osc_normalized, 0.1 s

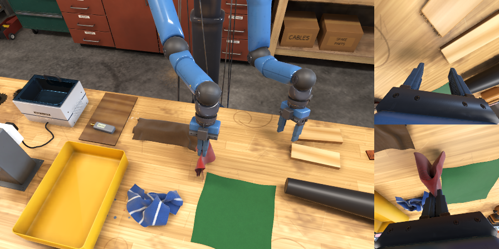R 680 73 1016, 34 -4 -94, 9 100 0, 6. L 519 384 961, 34 -3 -94, 73 64 24, 60. Camera 1181 131 1799, -61 -13 -78, -16 99 -4

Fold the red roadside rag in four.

[0.000, 0.000, 0.000, 0.000, 0.000, 0.000, 0.84, 0.000, 0.000, 0.000, 0.000, 0.000, 0.000, -0.29]
